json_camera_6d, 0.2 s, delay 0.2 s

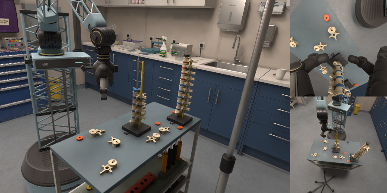R -199 -5 952, -7 91 40, -16 -40 90, 51, tips 0 -38 160, 30 118 163, 0 36 162, -30 123 158. Camera 557, 6 -93 -36
{"arm": {"position": [-0.199, -0.005, 0.952], "rotation": [-0.985, 0.005, -0.174, -0.162, -0.404, 0.900], "gripper": 0.051, "thumb": [0.000, -0.038, 0.160], "index": [0.030, 0.118, 0.163], "middle": [0.000, 0.036, 0.162], "ring": [-0.030, 0.123, 0.158]}}

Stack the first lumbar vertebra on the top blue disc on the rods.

{"arm": {"position": [-0.245, 0.086, 0.950], "rotation": [-0.848, 0.144, -0.510, -0.524, -0.367, 0.769], "gripper": 0.051, "thumb": [0.000, -0.039, 0.160], "index": [0.030, 0.121, 0.160], "middle": [0.000, 0.036, 0.162], "ring": [-0.030, 0.125, 0.157]}}
